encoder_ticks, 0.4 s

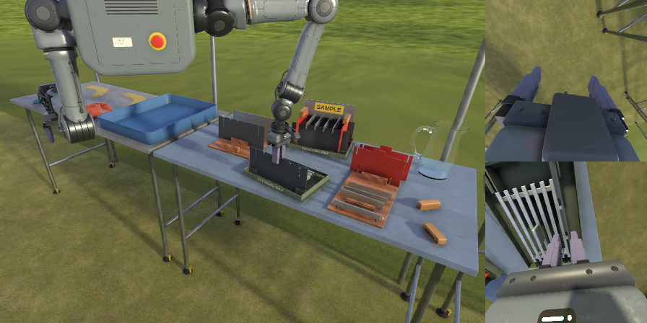R joints 32 100 -126 122 3 -23 48, 1 -470 1013, -1 0 -100, -57 82 1, 20. L joints -10 -3 27 112 10 -102 -37, 321 419 1042, 0 0 -100, 0 -100 0, 94. Torso joints 704. Base. Camera -1035 -107 1592, 86 -18 -48, -20 -98 0
2410,3187,618,3432,2086,1789,2591,20,1933,2015,2358,3323,2162,888,1626,94,704,0,0,2048

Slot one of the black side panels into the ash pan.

2416,3281,694,3465,1993,1831,2591,20,1933,2015,2358,3324,2162,887,1626,94,704,0,0,2048
